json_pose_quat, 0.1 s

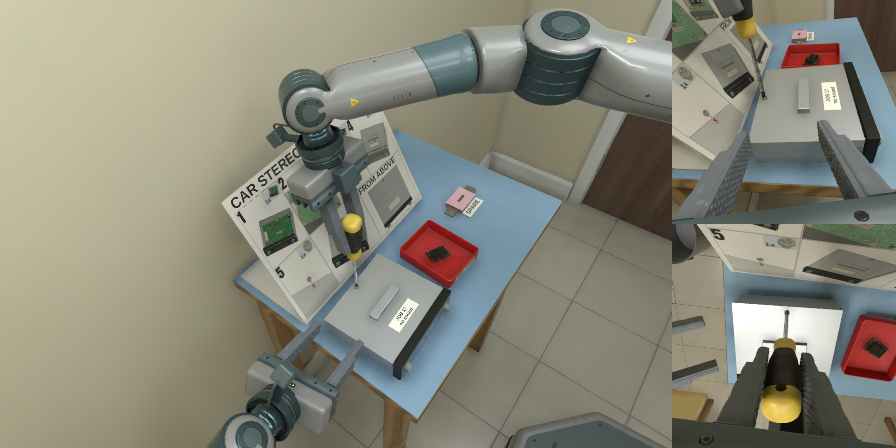R 689 38 202, -25 3 -97, -12 -99 0, 32. L 641 168 100, 9 -88 -47, -99 -10 0, 70. Base. Camera 406 424 815, 40 -50 -77, -82 -56 -7
{"right": {"position": [0.689, 0.038, 0.202], "rotation": [0.008, -0.990, 0.060, 0.126], "gripper": 0.032}, "left": {"position": [0.641, 0.168, 0.100], "rotation": [0.346, 0.636, -0.574, 0.383], "gripper": 0.070}, "base": [0.000, 0.000, 0.000]}

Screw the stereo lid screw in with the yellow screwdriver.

{"right": {"position": [0.689, 0.035, 0.200], "rotation": [0.046, -0.923, 0.363, 0.118], "gripper": 0.000}, "left": {"position": [0.641, 0.168, 0.099]}}
